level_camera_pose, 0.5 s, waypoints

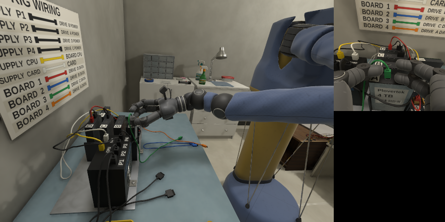R -116 255 499, -95 28 -11, -12 -2 99, 23, tips 0 -24 159, 15 21 160, -15 21 160. Base. Camera 1231, 3 41 91, 100 -7 0
R471564375405528489488498599023t500500500i500500500m500500500 B500500500

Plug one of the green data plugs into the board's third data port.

R482555376405528489488498599021t500501499
